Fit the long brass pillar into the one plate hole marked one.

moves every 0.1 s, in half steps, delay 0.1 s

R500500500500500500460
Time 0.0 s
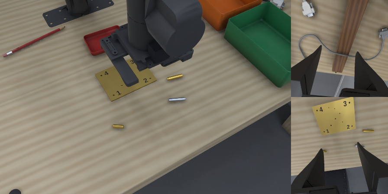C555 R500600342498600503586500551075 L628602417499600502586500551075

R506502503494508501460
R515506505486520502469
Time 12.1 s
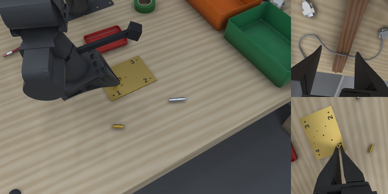C555 R490615339533594512537499407007 L628602417499600501586500551075

R498510502
R500506502502500498500
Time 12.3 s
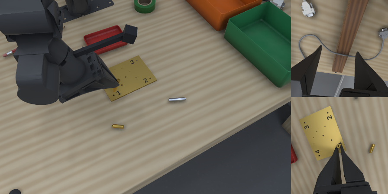C555 R489616338534593512536499407007 L628602417499600501586500551075

hold
hold
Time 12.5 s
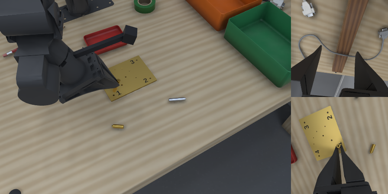C555 R489616339535593513536500407007 L628602417499600501586500551075

R496512497502500498500
R494520497505500497500
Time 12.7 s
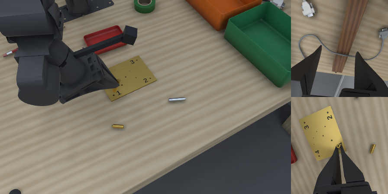C555 R489616339535593513536500407007 L628602417499600501586500551075

R494520497
R498514500
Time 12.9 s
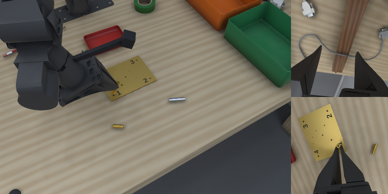C555 R489619338535592515536501407007 L628602417499600501586500551075

R502510500
R502510502502500500500
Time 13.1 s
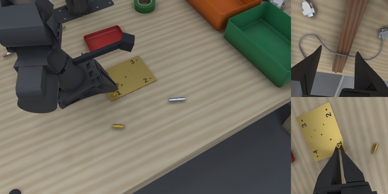C555 R489620338536592515536501407007 L628602417499600501586500551075

R499510504
R499512504
R499512504502500502500
hold
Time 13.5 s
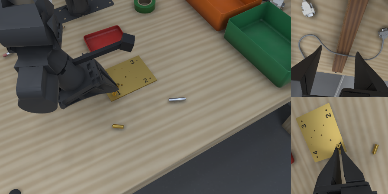C555 R489620338536592515536501407007 L628602417499600501586500551075

hold
R495512503505500493500
R494512501509498483500
R494514501512498478500
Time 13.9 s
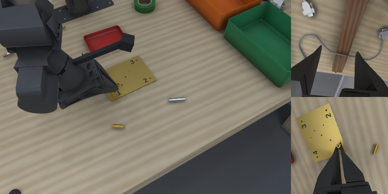C555 R489620338536592515536501407007 L628602417499600501586500551075

R492514499512498478500
R490516498510498477500
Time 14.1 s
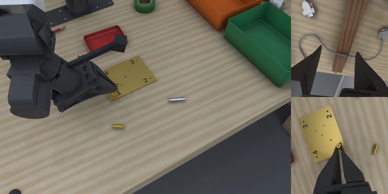C555 R488620338543589518536501407007 L628602417499600501586500551075

R488518496510498477500
R489520494510498477500
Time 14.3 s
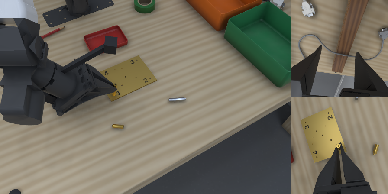C555 R488619338552583521536501407007 L628602417499600502586500551075

R487524494507498481500
R485536493501496492500
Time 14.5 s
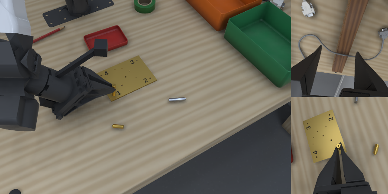C555 R487619338559577524537501407007 L628602417499600501586500551075

R485544493497496506500
R491534494497496508500
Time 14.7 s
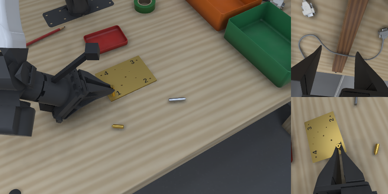C555 R487620338564572526537501407007 L628602417499600501586500551075

R493522495497500504500
R493520495
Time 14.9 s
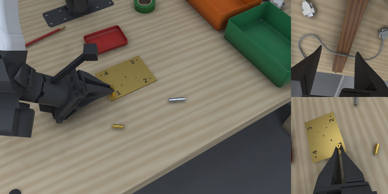C555 R487620338565571526537501407007 L628602417499600501586500551075

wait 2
R495516495498500502531
R498508498
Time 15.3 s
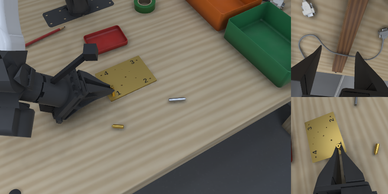C555 R487620338565571526536501407011 L628602417499600501586500551075

R497492495500500500500
R487474492
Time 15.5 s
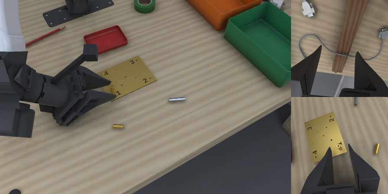C555 R487620338565571526536501407038 L628602417499600501586500551075

R476442488
R462418484
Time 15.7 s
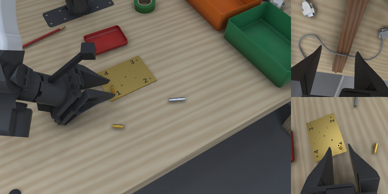C555 R486618337565571527536502407038 L628602417499600501586500551075

R458410483492500501500
R461420488488500502500
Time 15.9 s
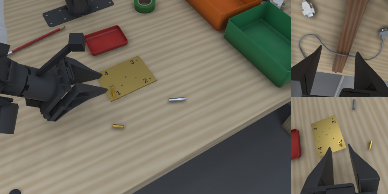C555 R482609335565571527536502407038 L628602417499600501586500551075

R477450494
R488476498
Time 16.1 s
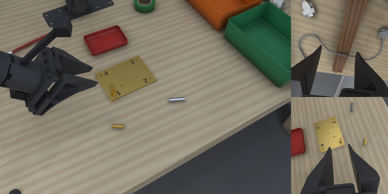C555 R479604335565572524536499407038 L628602417499600501586500551075

hold
hold
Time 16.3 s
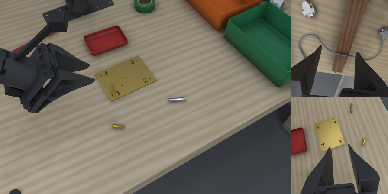C555 R478601334565572523536498407038 L628602417499600501586500551075

hold
hold
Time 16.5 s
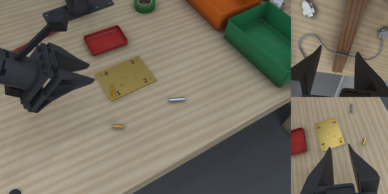C555 R478601334565572523536498407038 L628602417499600501586500551075

hold
hold
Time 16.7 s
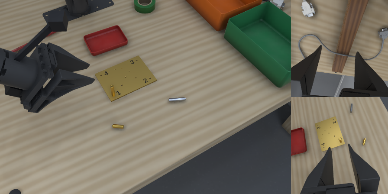C555 R478601334565572524536498407038 L628602417499600501586500551075

hold
hold
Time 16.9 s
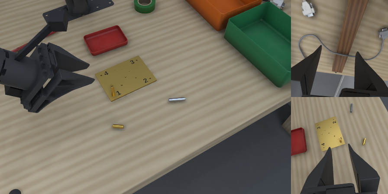C555 R478601334565572523536498407038 L628602417499600501586500551075

done
